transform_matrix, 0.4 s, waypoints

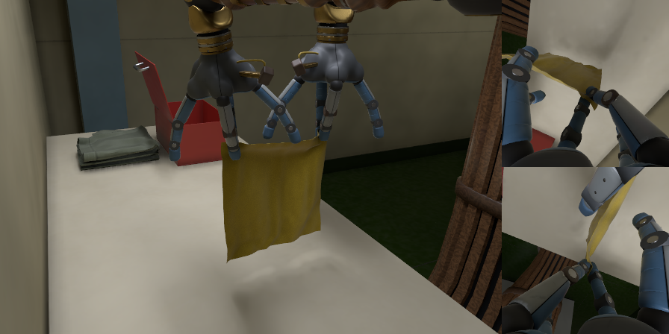R 472 -119 312, 0 0 -100, -34 -94 0, 0, tips 0 -1 179, 116 0 177, 3 13 185, -115 0 177. L 670 -126 307, -19 0 -98, 39 92 -8, 0, tips 0 15 184, 115 0 177, -2 -1 179, -115 0 177. Base. Camera 965 577 575, -39 -84 -38, -91 42 2
right matrix: 0.939 -0.343 -0.001 0.472 -0.343 -0.939 0.004 -0.119 -0.002 -0.004 -1.000 0.312; gripper: 0.000; thumb: 0.000 -0.001 0.179; index: 0.116 0.000 0.177; middle: 0.003 0.013 0.185; ring: -0.115 0.000 0.177
left matrix: -0.900 0.394 -0.187 0.670 0.401 0.916 -0.002 -0.126 0.170 -0.077 -0.982 0.307; gripper: 0.000; thumb: 0.000 0.015 0.184; index: 0.115 0.000 0.177; middle: -0.002 -0.001 0.179; ring: -0.115 0.000 0.177
base: 0.000 0.000 0.000

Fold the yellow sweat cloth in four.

right matrix: 0.949 -0.315 -0.002 0.466 -0.315 -0.949 0.003 -0.120 -0.003 -0.002 -1.000 0.310; thumb: 0.000 0.021 0.164; middle: 0.000 -0.031 0.156; ring: -0.116 0.000 0.177
left matrix: -0.866 0.495 -0.074 0.667 0.496 0.868 0.009 -0.146 0.069 -0.029 -0.997 0.308; thumb: 0.000 -0.017 0.164; middle: 0.000 0.032 0.156
